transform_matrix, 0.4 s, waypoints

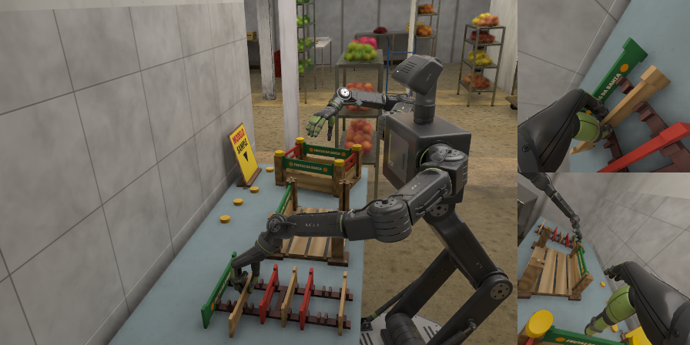R 281 -365 276, 30 28 -91, 67 62 41, 96, tips 15 -12 123, 21 106 124, 4 106 125, -13 107 122, -28 104 102. L 649 289 49, 11 30 -95, -94 33 -1, 6, tips 15 -35 125, 24 -56 126, 7 -56 126, -10 -41 66, -22 -39 60. Base. Camera 618 1231 804, -3 -92 -39, -100 7 -7
right matrix: -0.680 0.670 0.297 0.281 0.733 0.620 0.281 -0.365 0.004 0.408 -0.913 0.276; gripper: 0.096; thumb: 0.015 -0.012 0.123; index: 0.021 0.106 0.124; middle: 0.004 0.106 0.125; ring: -0.013 0.107 0.122; little: -0.028 0.104 0.102
left matrix: -0.311 -0.944 0.111 0.649 -0.895 0.330 0.300 0.289 -0.320 -0.006 -0.947 0.049; gripper: 0.006; thumb: 0.015 -0.035 0.125; index: 0.024 -0.056 0.126; middle: 0.007 -0.056 0.126; ring: -0.010 -0.041 0.066; little: -0.022 -0.039 0.060
base: 0.000 0.000 0.000

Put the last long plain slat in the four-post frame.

right matrix: -0.680 0.670 0.297 0.280 0.733 0.620 0.281 -0.364 0.004 0.409 -0.913 0.277
left matrix: -0.308 -0.944 0.117 0.648 -0.896 0.330 0.299 0.289 -0.320 -0.013 -0.947 0.052; gripper: 0.000; thumb: 0.016 -0.052 0.119; index: 0.022 -0.049 0.123; middle: 0.006 -0.048 0.122; ring: -0.010 -0.041 0.063; little: -0.021 -0.040 0.056
